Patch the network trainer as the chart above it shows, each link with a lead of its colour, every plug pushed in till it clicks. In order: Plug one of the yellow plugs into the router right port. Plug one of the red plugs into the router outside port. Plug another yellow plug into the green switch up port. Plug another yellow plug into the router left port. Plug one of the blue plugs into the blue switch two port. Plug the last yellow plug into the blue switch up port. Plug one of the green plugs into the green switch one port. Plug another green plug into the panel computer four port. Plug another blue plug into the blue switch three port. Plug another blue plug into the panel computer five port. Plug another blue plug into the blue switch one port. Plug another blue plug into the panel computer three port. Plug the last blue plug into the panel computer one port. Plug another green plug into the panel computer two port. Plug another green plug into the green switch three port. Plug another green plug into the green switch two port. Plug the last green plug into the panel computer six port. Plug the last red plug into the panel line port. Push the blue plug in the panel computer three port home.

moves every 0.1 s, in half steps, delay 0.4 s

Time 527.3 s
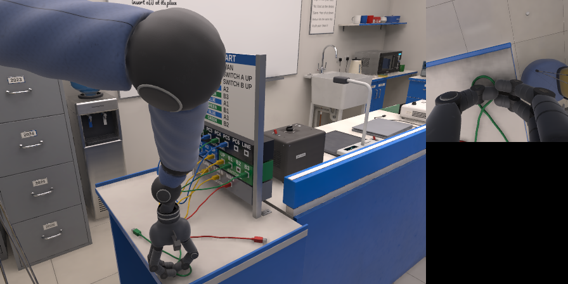C520 R463663436500600500405500470000t500491659i515505660m485505660e482507354

hold
R500496500
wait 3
R497486501
R495474502
R493460501
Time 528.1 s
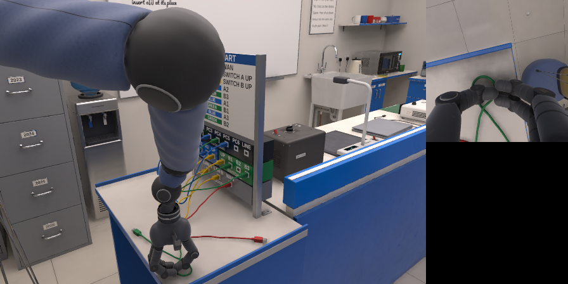C520 R463663436500600500405500470000t500491659i515505660m485505660e481507353

R493446501
R494430504498496499500
R491422505497494501500e499462484
R490418506499488502500e496460485
R490416506500484500500e494460481
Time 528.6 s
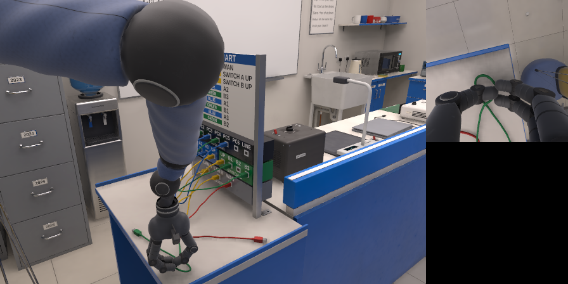C520 R463657436500600500405501470000t500491659i515505660m485505660e481505351

R492416507498480499500e496462485
R491418509497478501500e498464490
R493420510497476501500e497466492
R496420513500472500500e495464488
R502426519499472502500e500466500
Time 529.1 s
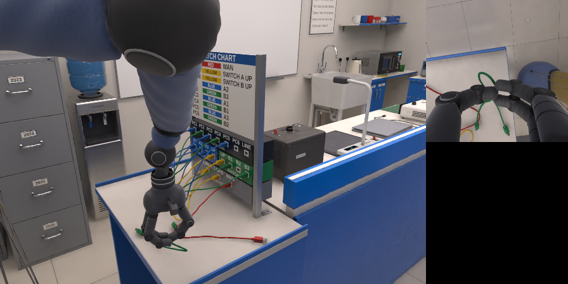C520 R461636437501600501408501461000t500491659i515505660m485505660e480496346

R512436526497472501500
R526480533498472499500
R538526536500472500500
R541554531499470502500
R537562525500470500500e513522533
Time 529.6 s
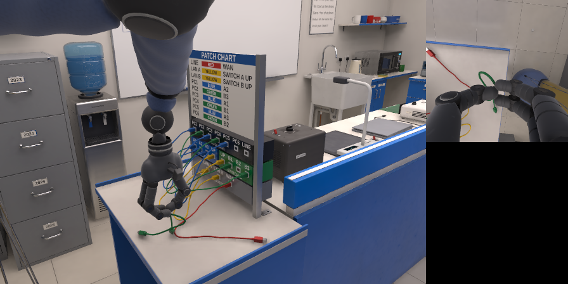C520 R461615441500600500420500440000t500491659i515505660m485505660e479486345

R532566520501472498500
R530566517501474498500
R530566517501476498500
R530566517501478498500
R531568518501480498500e509528531
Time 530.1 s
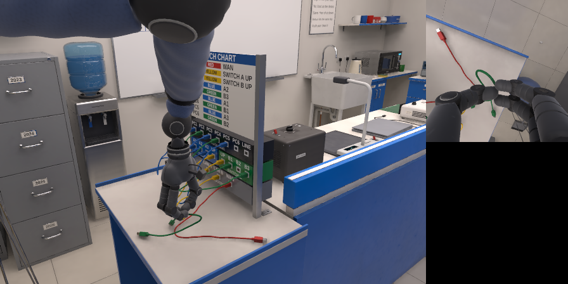C520 R471625449499600499440499420000t500491659i515505660m485505660e484487355

R531570515501482498500e508528533
R529570514501488498500
R527568513501494498500
R522558511
R514544507
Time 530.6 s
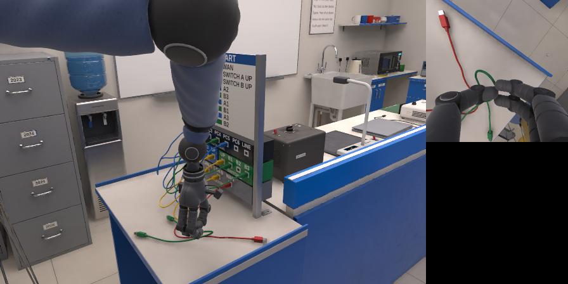C520 R480644454500600499458499409000t500491659i515505660m485505660e487495365

R506530505
R502520501
R499508502
hold
hold
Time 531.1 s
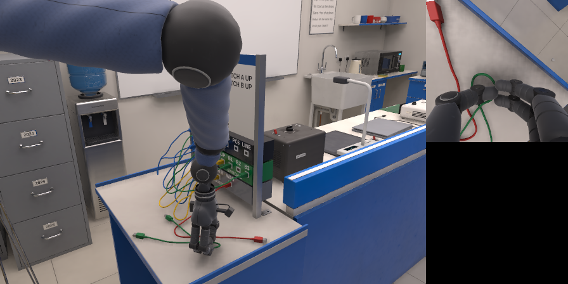C520 R487661456500600499462499408000t500491659i515505660m485505660e488504373

hold
R498498508
R499498515
R500498522
R499498524
R499498520
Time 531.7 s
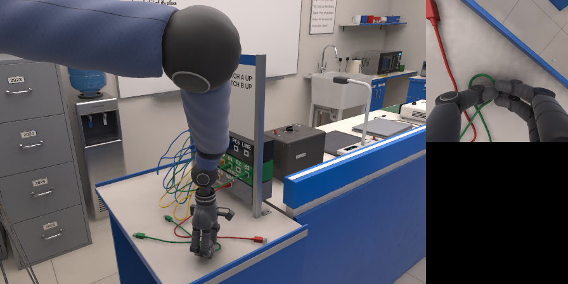C520 R487663456500600499462500408000t500491659i515505660m485505660e488506374

R498498513e503500512
Re502500510
hold
hold
hold
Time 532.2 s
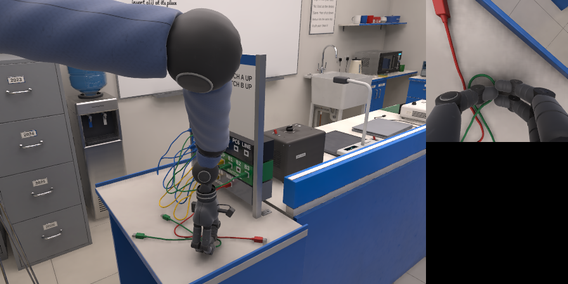C520 R488663461500600499462500408000t500491659i515505660m485505660e489507378

Rt500510493i500493495m500493495
Rt500499497i500504498m500504498
Rt500486500i500516499m500516499
Rt500482500i500519500m500520500
Ri500516501
Rt500493501i500508501m500508501
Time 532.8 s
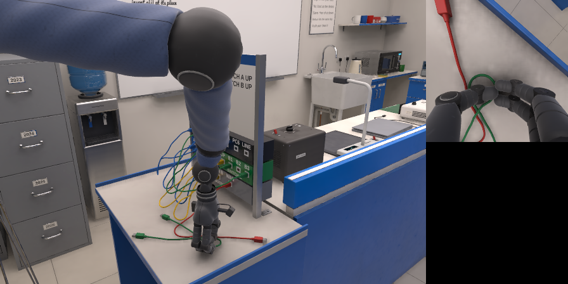C520 R488663462500600499462500408000t500491659i515505660m485505660e489506380

Rt500498500
hold
hold
hold
hold
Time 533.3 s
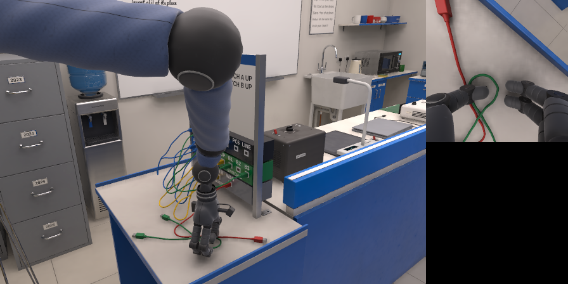C520 R488663462500600499462500408029t500473659i515525660m485525660e489506380

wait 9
R497496501
R497492501
R497486501
R497476501
R497470501
R498464499
R496468498
R498476499
R497488501
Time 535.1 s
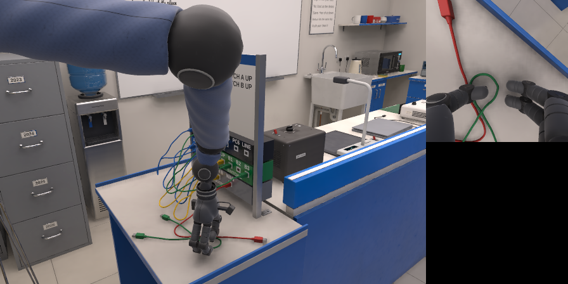C520 R488661462500600500462500408030t500473658i515526660m485526660e489505379

R497494501
hold
hold
R489484508t500503500i500499500m500499500
R479468516502500501500t500506499i500496499m500496499
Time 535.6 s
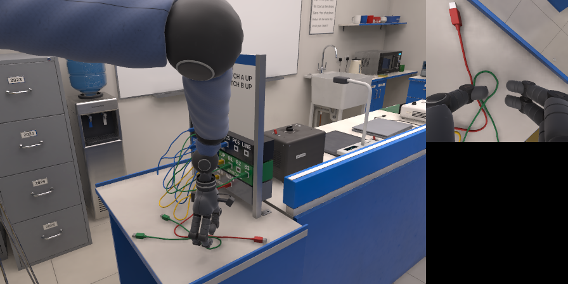C520 R488655462500600500462500408030t500473658i515526660m485526660e489502376

R467452526504502502500t500502500i500499500m500499500e502482505
R456444532503506504500t500505498i500496498m500496498e503480504
R445434540506510505500t500499500i500499500m500499500e501480503
R434434544507514508500t500503499i500496499m500496499e501482498
R429440550509514509500t500498501i500500501m500500501e502484501
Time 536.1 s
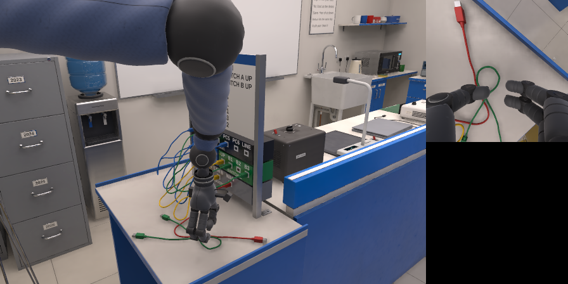C520 R485651464500600500461500408024t500477658i515524660m485524660e489500377

R425450557509516509500t500498501i500501501m500501501
R426472566510516512500
R428496574510516512500
R439520579508514511500
R448536579508512511500e503542553
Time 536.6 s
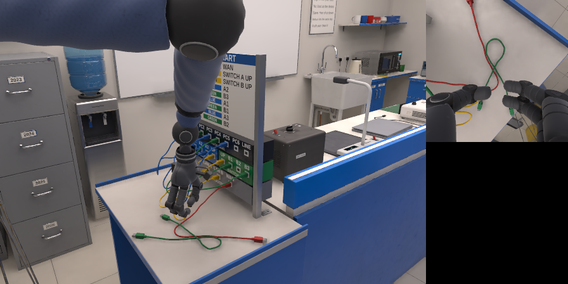C520 R469635476495600507452504413021t500478658i515521659m485521659e490495377

R459546567507510508500e500542549
R467550550506508505500
R480544532
R487534518504502502500
R494522508502502501500
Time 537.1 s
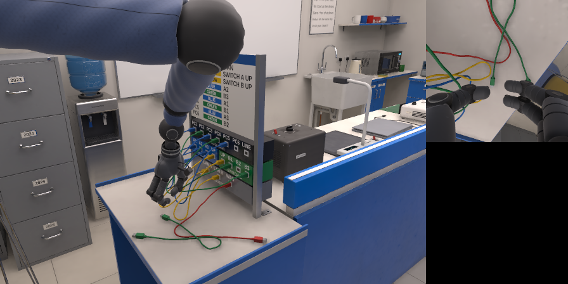C520 R453638496487598515440505420023t500476658i515522660m485522660e491502390

R496512503
R497504501
R497500501
hold
hold
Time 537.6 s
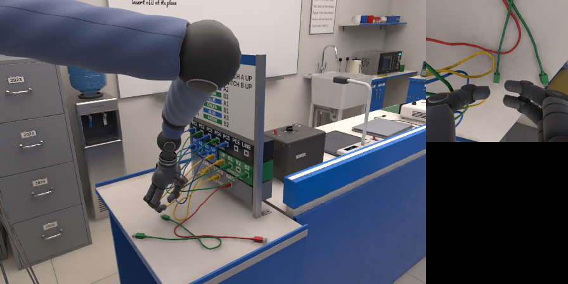C520 R449648503485597518437505422023t500476658i515522660m485522660e490510397

hold
R496506503
R494516504
R493528505498502499500
R493536505499504497500
R496540505501504498500
R496540503e496522509
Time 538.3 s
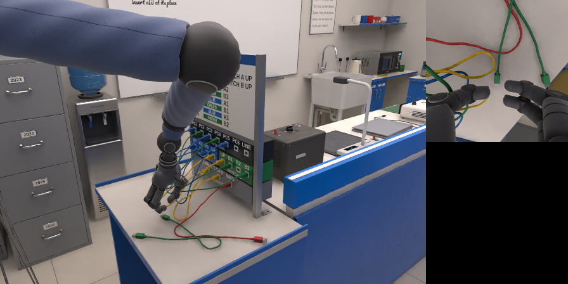C520 R449649503485597518437505422023t500476658i515522660m485522660e490511398

R496534500e496518509
R496524500
R497516501
R498512499
R501504498
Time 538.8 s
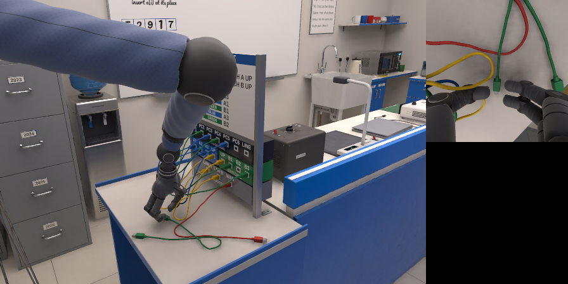C520 R448659504486597518435505424024t500476658i515522660m485522660e489518401

R504500495
R505500494
R504500495i500501502
R502498496i500502502
hold
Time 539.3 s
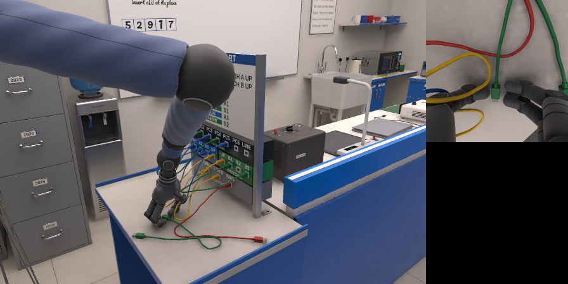C520 R448664504486597518435505424023t500476658i515522659m485522660e488520402

Ri500502502
Ri500503502
hold
Ri500503503
Rt500504500i500498502m500496500
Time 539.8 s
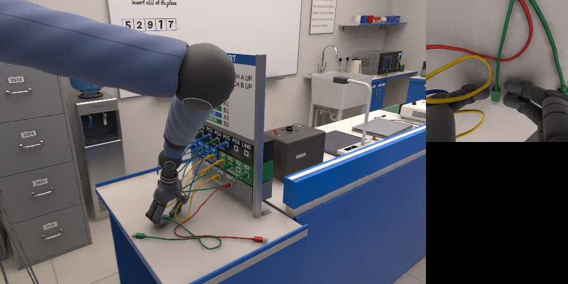C520 R449664503486597518435505424023t500476658i515522659m485522660e488520401

Rt500505500i500496501m500495500
R498500499i500496500m500495500
R498500499t500503500i500495500m500495500
Rt500503500m500495500
Rt500503500i500496501m500495500
Rt500498500i500496501m500501500
Ri500496501
Ri500496500
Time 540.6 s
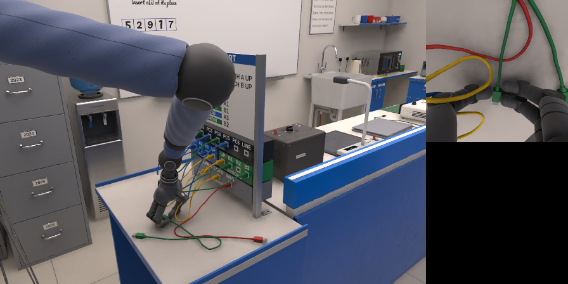C520 R450664503486597518435505424012t500481658i515516659m485516660e488520400

Ri500496501
Ri500496501
Ri500496501
Rt500504499i500499499m500498499
R497500501500500500500t500509496i500496497m500494497
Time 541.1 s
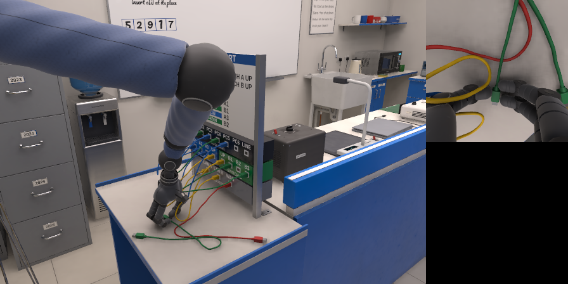C520 R450664503486597518435505424012t500479659i515511659m485517660e488520400

Rt500513494i500493496m500490496
Rt500513493i500491495m500490495
Rt500512494
hold
hold
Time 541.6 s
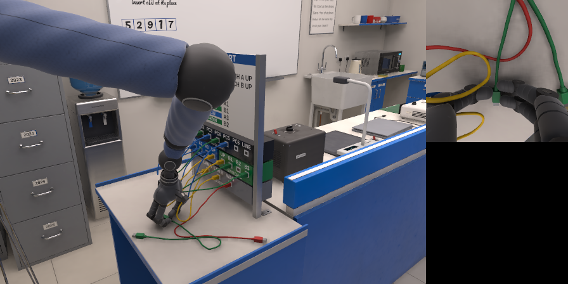C520 R450664503486597518435505424008t500482658i515509659m485516660e488520400

R497498501
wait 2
R494490499t500516491i500486493m500486493
R490482497t500518490i500485492m500485492
R486468493t500515491i500487493m500488494
R485456490500502500500t500514493i500488494m500489495
R488440488500510500500t500514492
R494428486497518501500
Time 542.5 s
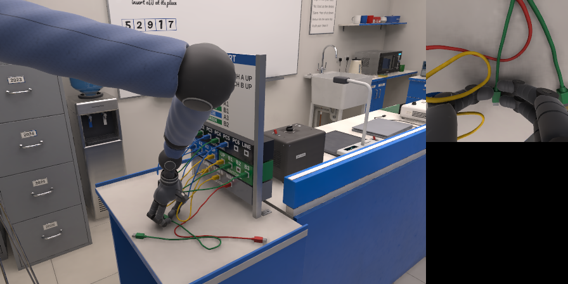C520 R449663503486597518435505424006t500483658i515509660m485514659e488520400

R500420487497530501500e506458470
R506418487495542502500t500516490i500486491m500486493
R514420489495550502500t500518489i500484491m500485492
R520426490496552503500t500520487i500483489m500484491
R524432492498554504500
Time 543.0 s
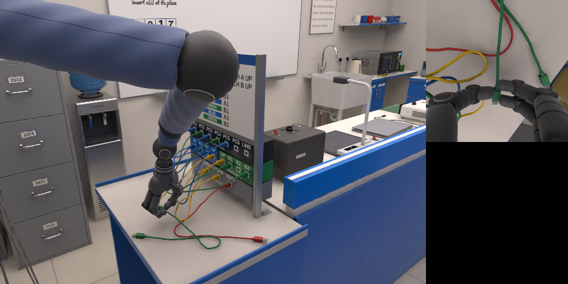C520 R447651500488597519430505429006t500483659i515509661m485514660e489513394

R529436492498556504500m500483491e500466473
R533440496499554502500
R536446500499554502500
R543452503501556503500
R548456506501556503500
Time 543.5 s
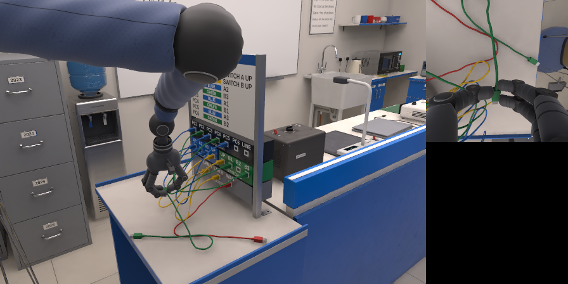C520 R452631497494598521406502466006t500483659i515509661m485514660e490504385

R554464508503556504500
R558472513505556503500e498490490
R559486516505554503500e499496497
R563494522505554503500e501504503
R565506527505554503500e502514510
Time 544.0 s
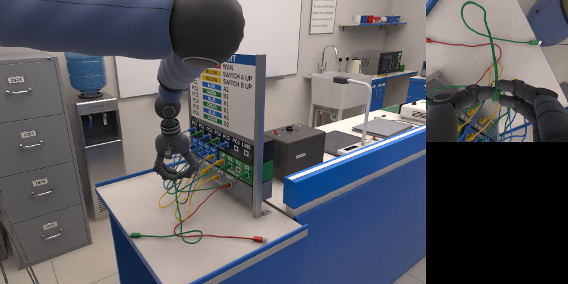C520 R464617496503598522402499517006t500483659i515509661m485514661e490497380

R566514530505550503500e502520514
R567522535508546502500e500526522
R566530539508540502500e501524530
R559530538504526500500e502524528
R552526534e501522530
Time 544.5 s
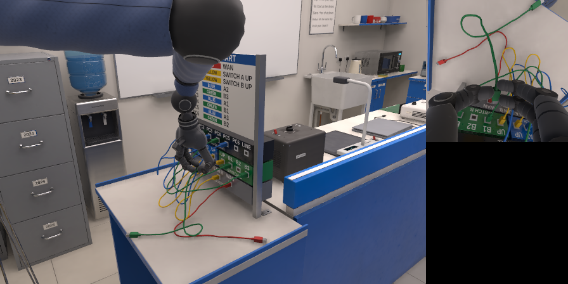C520 R481615502510597523423493563006t500483659i515509661m485514661e490497381

R541520526e501514525
R526512519
R516504512
R508502506t500517489i500485491m500486492
Rt500515491i500487492m500488493
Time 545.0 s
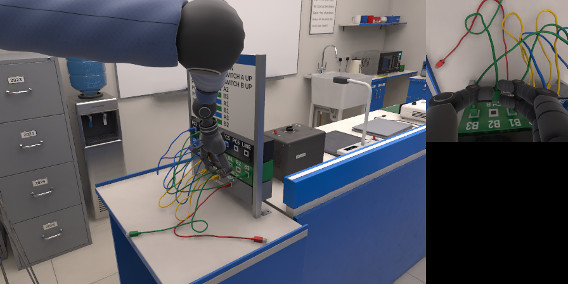C520 R499623511515596523445489583006t500483659i515509661m485514661e491503389

hold
R499496502t500517489i500485491m500486492
Rt500515491i500487492m500488493
hold
hold
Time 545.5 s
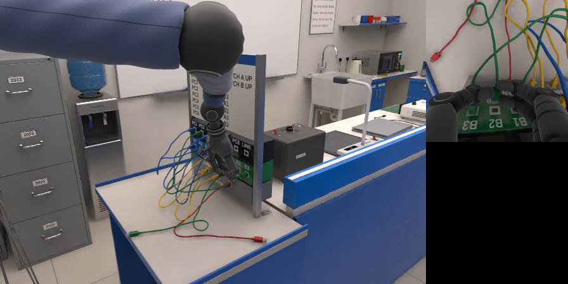C520 R504625514515596523444489582006t500483659i515509661m485514661e491504393

hold
hold
hold
hold
hold
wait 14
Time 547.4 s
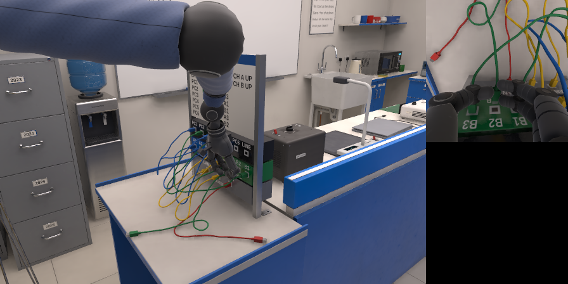C520 R504625514516596523444489582006t500483659i515509661m485514661e491504393

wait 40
R500494504
R504492506
R507490508500498500500
R507490508498496499500
R507492508
R505496507
R504500506
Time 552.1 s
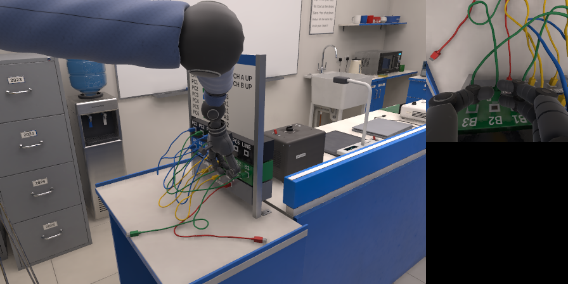C520 R505624515516596523444489582006t500483659i515509661m485514661e491503393

R503502504
R503502504
R503502504
R502498505
R503496504t500516490i500486491m500487493
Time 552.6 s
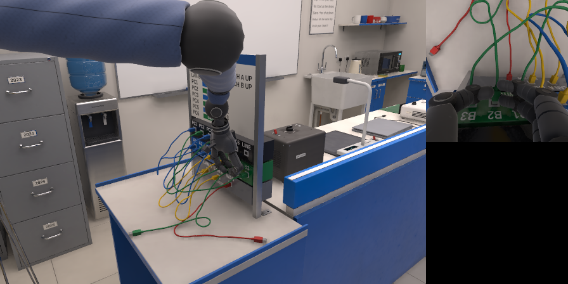C520 R507624517515596523443490581006t500483659i515509661m485514661e491503395

R503496504t500518489i500484491m500485492
Rt500520487i500483489m500484491
Ri500482489m500483491
hold
hold
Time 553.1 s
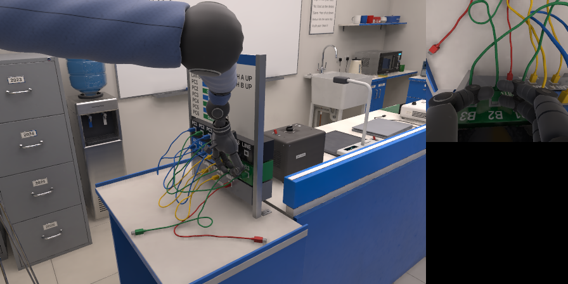C520 R508625517516596523443490582006t500483659i515509661m485514660e491504396

hold
hold
hold
hold
hold
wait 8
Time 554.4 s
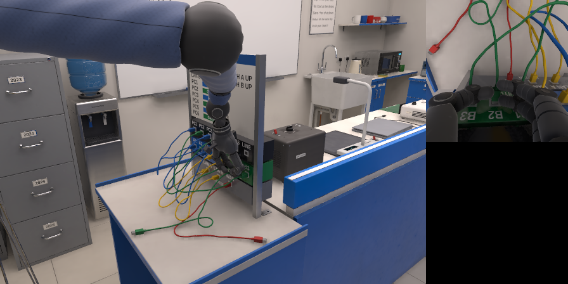C520 R508625517516596523443490582006t500483659i515509662m485514661e491504396

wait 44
R505496507
R511496510
R516496512
R519496516
R524498519
R524500519t500521487m500483490
R523500518
hold
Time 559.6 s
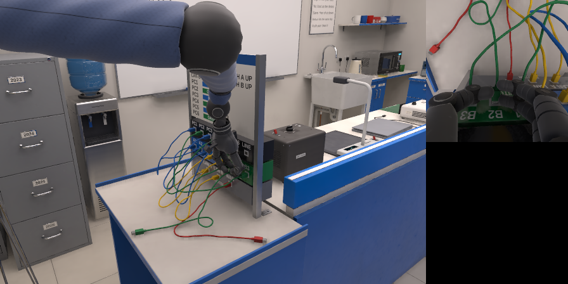C520 R509624518516596522444490582006t500483659i515509662m485514661e491504397

hold
R519502516
hold
hold
hold
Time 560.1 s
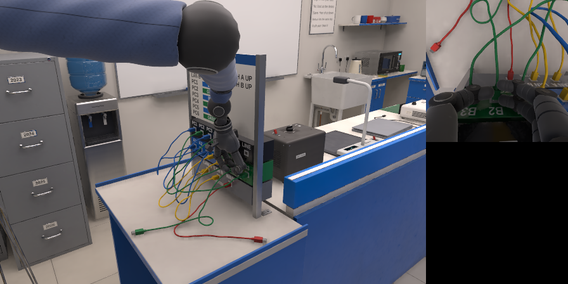C520 R510624518516596521444491582005t500483659i515509662m485514661e491504399

hold
hold
hold
R502506505509498495500
R495508502512498490500
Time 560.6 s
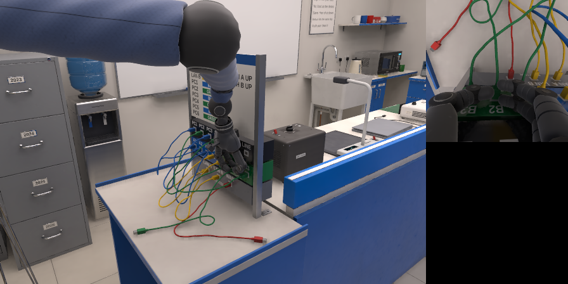C520 R511624519516596521443492582005t500483659i515509662m485514661e491503400

R504508506
R514508513i500480488m500482489e499506497
R516506517506500501500e499506497
Re499508493
hold
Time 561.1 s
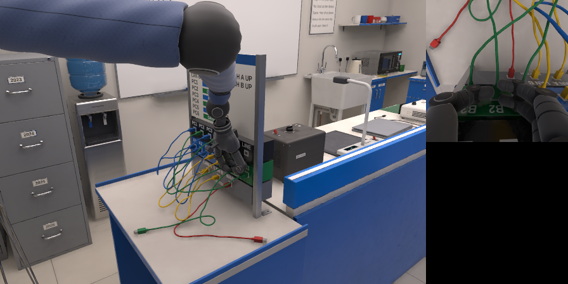C520 R511624519521595523443493582005t500483659i515509662m485514662e491504397

hold
hold
R517506515
R518506518
R520506519
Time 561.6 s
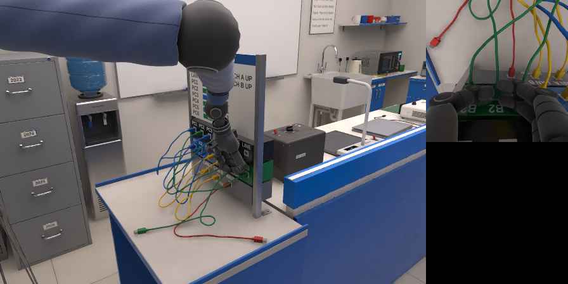C520 R511624519522595523443493582005t500483659i515509662m485514662e491503398

R515508514
R508508511
R500508504
R493508501
R489508499
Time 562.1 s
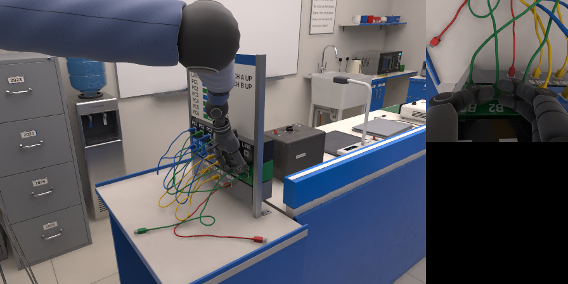C520 R512624519522595523443493582005t500484659i515510663m485514662e491503398

R493508501
R496508505
R497508505
hold
hold
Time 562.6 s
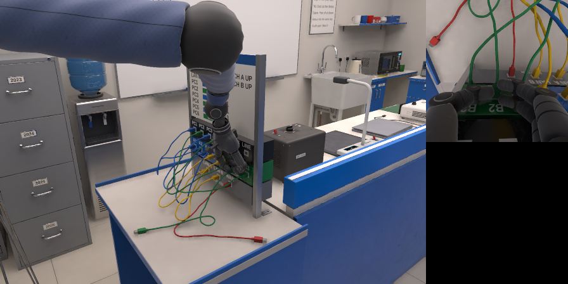C520 R511624519522594524442493581005t500483659i515510663m485514662e491503397

R497498501500500500500
hold
Rt500522486i500479486
R497498501
R496496498500500500500
